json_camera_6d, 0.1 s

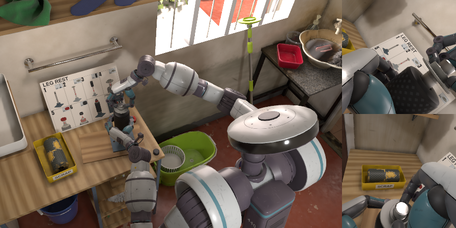R -246 -32 1660, -8 84 53, -100 -5 -7, 18, tips 25 31 133, 26 83 135, 8 56 79. L -254 27 1726, 2 -65 76, 100 8 3, 70, tips 27 -10 153, 32 -100 155, 7 -102 154. Base. Camera 2348, 8 -64 -76
{"right": {"position": [-0.246, -0.032, 1.660], "rotation": [0.034, 0.538, -0.842, -0.996, -0.047, -0.070], "gripper": 0.018, "thumb": [0.025, 0.031, 0.133], "index": [0.026, 0.083, 0.135], "middle": [0.008, 0.056, 0.079]}, "left": {"position": [-0.254, 0.027, 1.726], "rotation": [0.080, -0.754, -0.652, 0.997, 0.075, 0.035], "gripper": 0.070, "thumb": [0.027, -0.010, 0.153], "index": [0.032, -0.100, 0.155], "middle": [0.007, -0.102, 0.154]}, "base": [0.000, 0.000, 0.000]}

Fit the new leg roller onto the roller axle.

{"right": {"position": [-0.247, -0.028, 1.666], "rotation": [0.034, 0.537, -0.843, -0.996, -0.046, -0.070], "gripper": 0.003, "thumb": [0.024, 0.033, 0.132], "index": [0.026, 0.078, 0.133], "middle": [0.008, 0.055, 0.079]}, "left": {"position": [-0.255, 0.033, 1.734], "rotation": [0.069, -0.762, -0.643, 0.997, 0.065, 0.029], "gripper": 0.055, "thumb": [0.024, -0.049, 0.147], "index": [0.029, -0.075, 0.150], "middle": [0.007, -0.088, 0.152]}, "base": [0.000, 0.000, 0.000]}
